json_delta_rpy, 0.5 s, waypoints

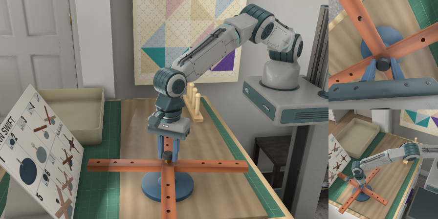R 602 414 920, 0 0 -100, 86 -52 0, 32. Base. Camera 734 1203 1418, -14 -91 -40, -99 14 1

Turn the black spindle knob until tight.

{"arm": {"position": {"x": 1.2, "y": 0.9, "z": 0.0}, "rotation": {"roll": -0.1, "pitch": -0.2, "yaw": 55.3}, "grip": 0.42}, "base": {"forward": 0.1, "left": 0.0, "turn_left": 0.0}}
